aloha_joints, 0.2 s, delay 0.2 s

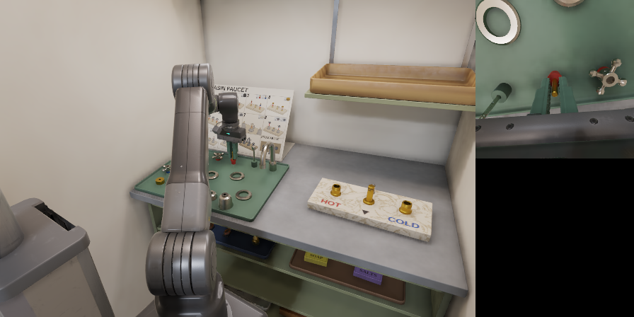R joints -34 60 47 0 73 30, 657 330 46, 0 0 -100, -8 100 0, 12. Torso joints 438. Camera -201 -345 609, 70 53 -47, 58 -81 -6
[-0.602, 1.051, 0.823, -0.003, 1.269, 0.519, 0.11, 0.438]

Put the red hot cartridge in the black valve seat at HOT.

[-0.599, 1.029, 0.816, -0.002, 1.297, 0.516, 0.00, 0.438]
